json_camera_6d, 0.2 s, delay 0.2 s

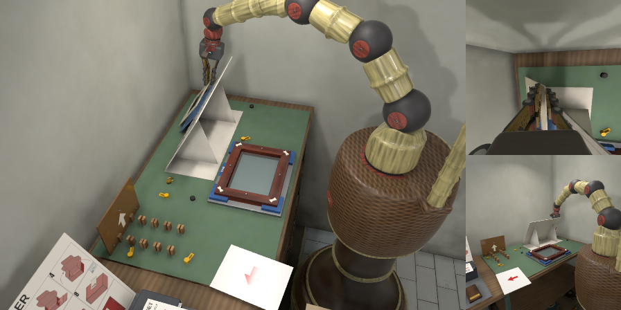R -100 -320 1640, -11 68 72, 96 27 -11, 9. Base. Camera 1035, -3 -72 -69
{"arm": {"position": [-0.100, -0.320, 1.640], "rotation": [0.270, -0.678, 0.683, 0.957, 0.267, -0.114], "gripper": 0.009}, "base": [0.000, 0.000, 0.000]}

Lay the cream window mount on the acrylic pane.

{"arm": {"position": [-0.127, -0.348, 1.622], "rotation": [0.273, -0.676, 0.684, 0.919, 0.393, 0.023], "gripper": 0.000}, "base": [0.000, 0.000, 0.000]}
